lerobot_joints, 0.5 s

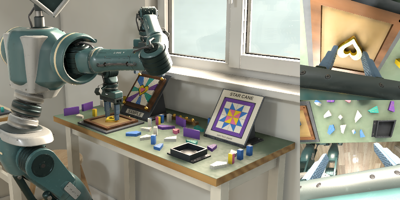R joints 100 78 -69 129 -68 112 -136, 300 -310 281, 0 0 -100, 20 -98 0, 110. L joints 69 16 -89 108 -111 91 91, 349 -5 33, 1 0 -100, 0 100 0, 57. Torso joints 353. Base. Camera -763 -1481 572, 65 72 -25, 74 -68 -2
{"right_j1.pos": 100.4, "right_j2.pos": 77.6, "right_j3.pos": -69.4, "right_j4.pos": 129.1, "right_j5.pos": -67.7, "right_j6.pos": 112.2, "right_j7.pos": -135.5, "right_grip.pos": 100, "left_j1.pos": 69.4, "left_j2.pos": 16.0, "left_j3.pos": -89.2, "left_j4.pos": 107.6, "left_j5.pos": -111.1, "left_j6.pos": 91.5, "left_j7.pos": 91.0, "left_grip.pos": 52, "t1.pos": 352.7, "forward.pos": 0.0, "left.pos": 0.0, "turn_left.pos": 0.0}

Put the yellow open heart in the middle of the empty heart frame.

{"right_j1.pos": 100.4, "right_j2.pos": 77.6, "right_j3.pos": -69.4, "right_j4.pos": 129.1, "right_j5.pos": -67.7, "right_j6.pos": 112.2, "right_j7.pos": -135.5, "right_grip.pos": 100, "left_j1.pos": 69.3, "left_j2.pos": 16.0, "left_j3.pos": -89.2, "left_j4.pos": 107.3, "left_j5.pos": -111.0, "left_j6.pos": 91.4, "left_j7.pos": 90.7, "left_grip.pos": 66, "t1.pos": 352.7, "forward.pos": -0.2, "left.pos": 0.0, "turn_left.pos": 0.0}
